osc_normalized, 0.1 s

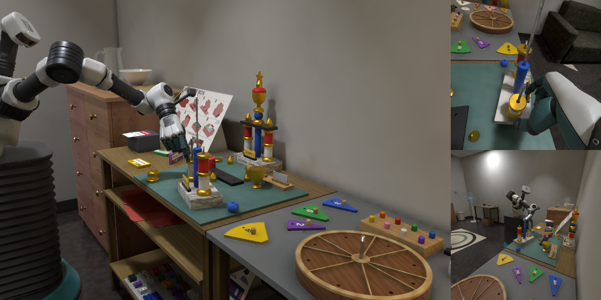R 509 -613 851, 33 -19 -93, -54 -84 -2, 33, tips 16 15 125, 15 82 125, 6 44 66, -10 41 57, -22 41 52. Base. Camera -127 -1699 1210, 57 78 -27, 81 -59 0

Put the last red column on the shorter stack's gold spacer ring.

[0.014, 0.084, 0.021, 0.005, 0.013, 0.112, 0.28, -0.001, 0.008, 0.001, 0.000, 0.000, 0.000, 0.000, 0.008, 0.009, 0.000, 0.000, 0.000, 0.005, -0.015, 0.006, 0.000, 0.000, 0.000]
